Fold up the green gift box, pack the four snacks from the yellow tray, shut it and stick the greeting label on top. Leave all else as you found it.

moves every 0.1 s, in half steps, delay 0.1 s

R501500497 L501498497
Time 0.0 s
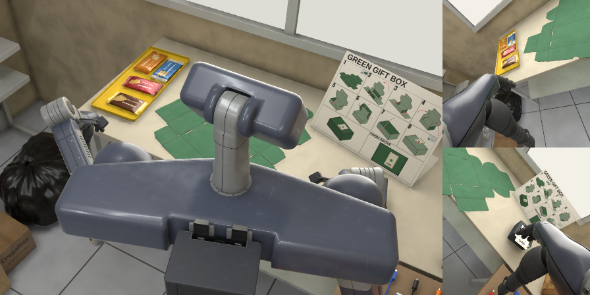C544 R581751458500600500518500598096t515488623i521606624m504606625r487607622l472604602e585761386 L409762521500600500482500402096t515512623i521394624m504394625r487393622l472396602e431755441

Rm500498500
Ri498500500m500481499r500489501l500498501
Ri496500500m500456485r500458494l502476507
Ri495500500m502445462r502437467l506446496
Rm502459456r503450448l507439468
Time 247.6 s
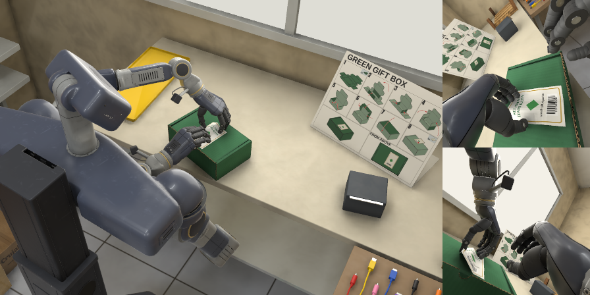C544 R487775539565550557538413533020t515529624i521564625m504564625r488565622l472567610e502793452 L497790569501600500405501532043t514483624i521424625m504425625r488423622l472421609e399737558

L497498499
L497478499m500498501
L499460498
L491452500m500501500e495470504
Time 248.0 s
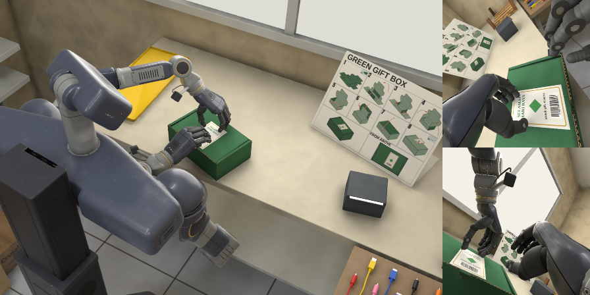C544 R488775539565550557538413533020t515529624i521564625m504564625r488565622l472567610e502793452 L496786569500600500405500533044t515483624i521423625m504423625r488423622l472421609e399735559

L459458512t500500501m500501500e469478505
L426466525e438486504
L410470535e428494500
L408472534e430494497
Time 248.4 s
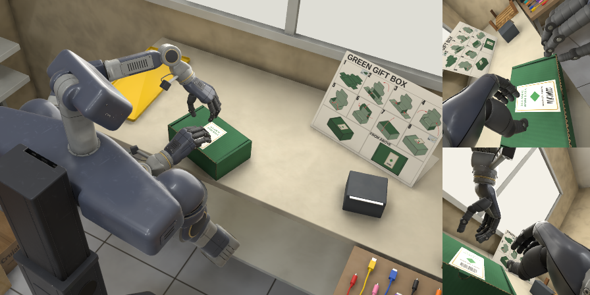C544 R487775539565550557538413533020t515529624i521564625m504564625r488565622l472567610e502793452 L483778574501600500405500532044t515483625i521423625m504424625r488423622l472421609e387732559

L409470533e433494493
L409470533e437490492
R501498497 L411470532e442488489
L418472531
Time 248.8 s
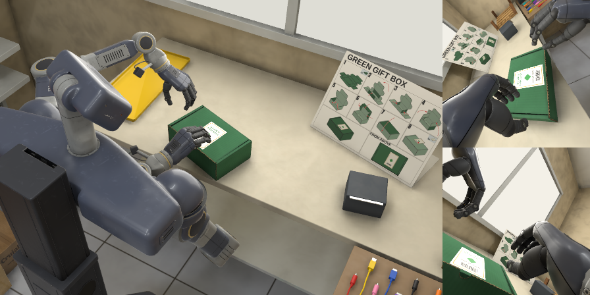C544 R487775539565550557538413533020t515529624i521564625m504564625r488565622l472567610e502793452 L463772581501600500405501533044t515483625i521423625m504424625r488423622l472421609e372730557

L449482519
L484496503
hold
hold
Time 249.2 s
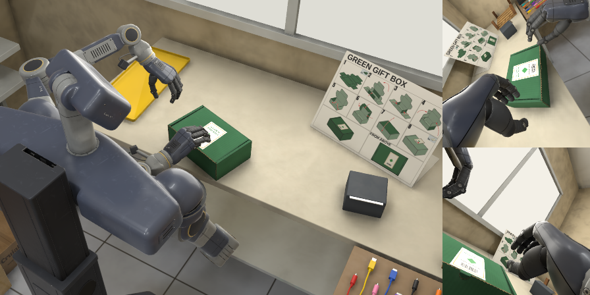C544 R487775539565550557538413533020t515529624i521564625m504564625r488565622l472567610e502793452 L456770584501600500405501533044t515483625i521423625m504424625r488423622l472421609e368729556

hold
L499498498
R501496488t500492500i500508500m500508500r500508500l500508500 L517504484
R507492472t500484500i500517500m500517500r500512500l500514500 L549512458500498500500
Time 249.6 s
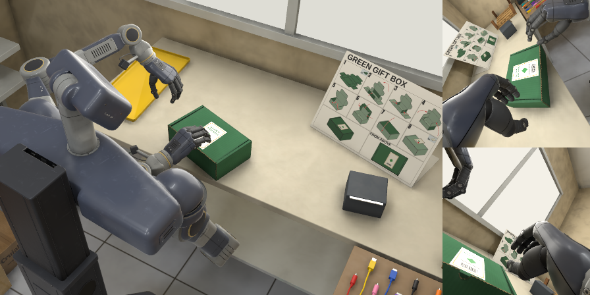C544 R487775538566550557537413533023t515527624i521566626m504566625r488567622l472569610e502793451 L458770583501600500405501532044t515483625i521423625m504424625r488423622l472421609e368730556

R512490459t500477500i500524500m500522500r500518500l499520500 L571520439e533500509
R512486455t500476500i500524500m501522501r500522500l500520497 L577520434500498500500
R510486456m501516500r500518500l501512497 L576520435500496500500
R509488458r500512499l501507497e501504458 L574522435e548504509
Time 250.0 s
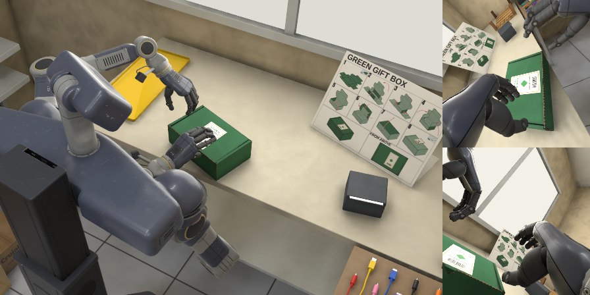C544 R490772530565550557538413533078t515500625i521595626m504593626r488592622l472592608e502796442 L474775570500600499405500531044t515483625i521423625m504424625r488423622l472421609e377730558

R509490458m500503499e504500461 L566528441502498499500e546502505
R510488456r500502500e511500466 L553536452502498499500e539510504
R510488456e520496476 L537542465e529520500
R511488457 L519544480e517526499
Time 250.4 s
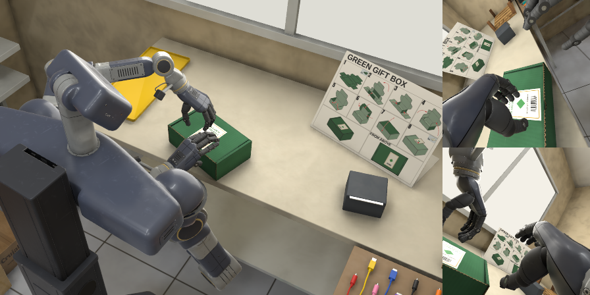C544 R492770521565550557538413533083t515498625i521596626m504596625r488597622l473595607e505796435 L486783560500600500404500529044t515483625i521423625m504424625r488423622l472421609e385732559

R509488458 L508538490e508520498
R509488458 L502526495
R509488458e522492481 L499514498
R509488458e519492478 L499512498
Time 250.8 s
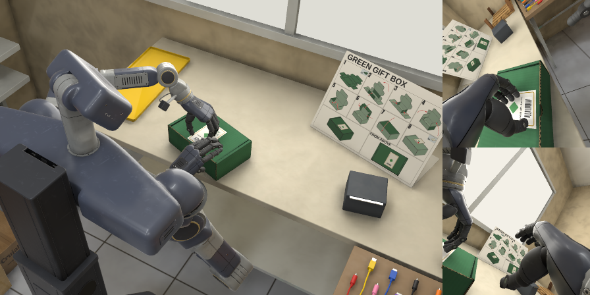C544 R494767512565550557537413533083t515498625i521596626m504596625r488597622l473595607e512793433 L487789559500600500404500529044t515483625i521423625m504424625r488423622l472421609e386735559

R510488456e527486487 L499512498
R510488456 L499514498
R507492468 L497514499
R504496485
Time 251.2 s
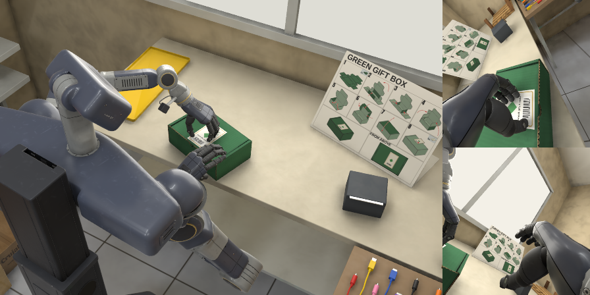C544 R497765503565550557537413533083t515498625i521596626m504596625r488597622l473595607e518790431 L487790559501600500404501529044t515483625i521424625m504424625r488423622l472421609e386736559

hold
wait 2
Lt500500499
R498500501 Lm500498501
R498498501
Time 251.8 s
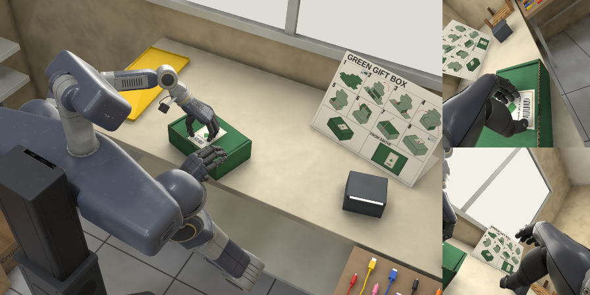C544 R497765503565550557538413533083t515498625i521596626m504596625r488597622l473595607e518790431 L487790559501600500404501529044t515483624i521424625m504425625r488423622l472421609e386736559

R498498501 Lt500499500i501500501
hold
hold
hold
L497500499m500497501
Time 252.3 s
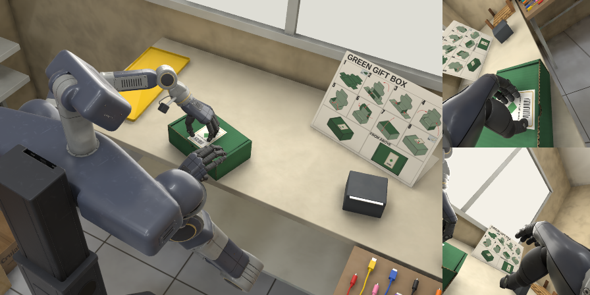C544 R496765503565550557538413533083t515498625i521596626m504596625r488597622l473595607e518790431 L487790559502600500404502529043t515483624i521424626m504425625r488423622l472421609e386737559

L497488499
L499476498
R498498496 L500468496i499500499m500501500
L498478496
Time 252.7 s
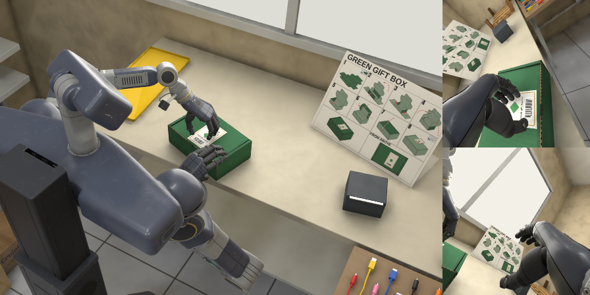C544 R497765503565550557538413533083t515498625i521596626m504596625r488597622l473595607e518790431 L487786559500600500404500529044t515482624i522424626m504422626r488423622l472421609e386734559

hold
L499498498
hold
L499494498t500505500i500495500m500496499r500496500l500495500
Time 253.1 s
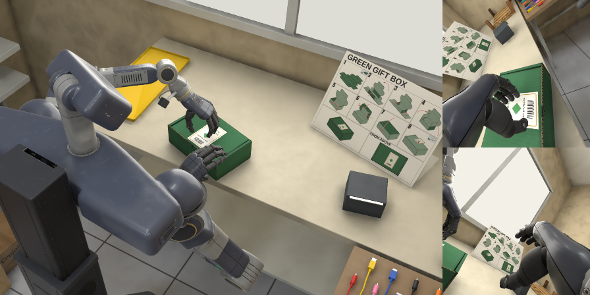C544 R497765503565550557538413533083t515498625i521596626m504596625r488597622l473595607e518790431 L487785559500600500404500529044t515482624i521424625m504423626r488423622l472421609e386734559

L492466497t500513500i500487500m500488499r500487500l501490500e496480502
L482436499t500519500i500481500m500482499r500482500l501485498e486462502
L453438508m500486500r500486500e457470498
L425456519i500493500l500493498e435484492
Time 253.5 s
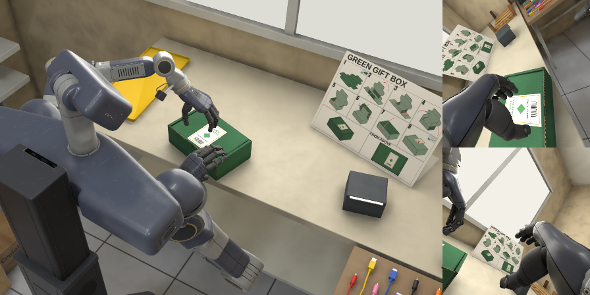C544 R497765503565550557538413533083t515498625i521596626m504596625r488597622l473595607e518790431 L482775559500600500404500529078t515499624i521406625m504406625r488406622l473406608e382728559

L411470526t500503500l499496499
L407476527m500499500
L405478528e428502478
L404480526e428498473
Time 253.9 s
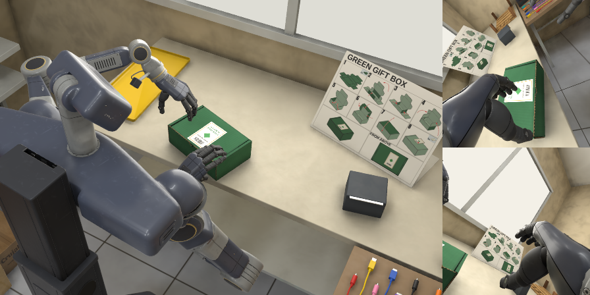C544 R496765503565550557538413533083t515498625i521596626m504596625r488597622l473595607e518790431 L462769565501600500404501529083t515503624i521404625m504404625r488404622l472403606e364728555

L405480528e434500471
L412482525e443502471
L447488513e471500485
Re497504499 L484496503e492498497
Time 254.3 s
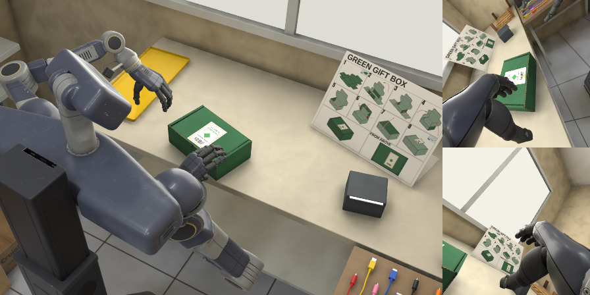C544 R496765503566550557537413533083t515498625i521596626m504596625r488597622l473595607e518790431 L445766570501600500404501529083t515503624i521404625m504404625r488404622l472403606e352728549

hold
hold
hold
hold
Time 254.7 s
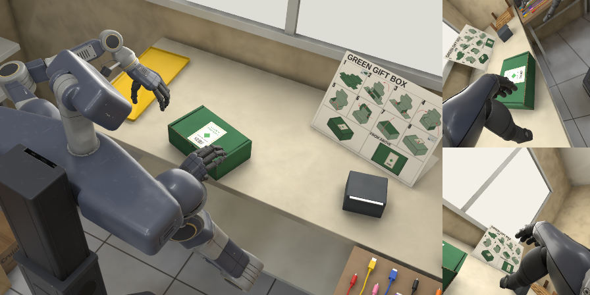C544 R497765503565550557538413533083t515498625i521596626m504596625r488597622l473595607e518790431 L445766571500600500404500529083t515503624i521404625m504404625r488404622l472403606e352728549

hold
L499498498
hold
hold
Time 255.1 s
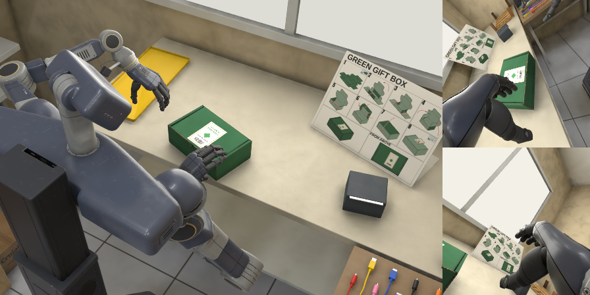C544 R496765503565550557538413533083t515498625i521596626m504596625r488597622l473595607e518790431 L445766571500600500404500529083t515503624i521404625m504404625r488404622l472403606e352728549

hold
hold
hold
hold
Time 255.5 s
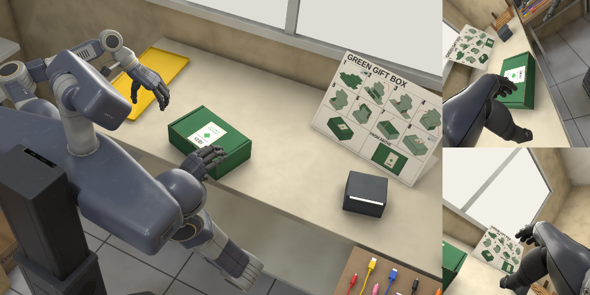C544 R496765503565550557538413533083t515498625i521596626m504596625r488597622l473595607e518790431 L445766571500600500404500529083t515503624i521404625m504404625r488404622l472403606e352728549

done
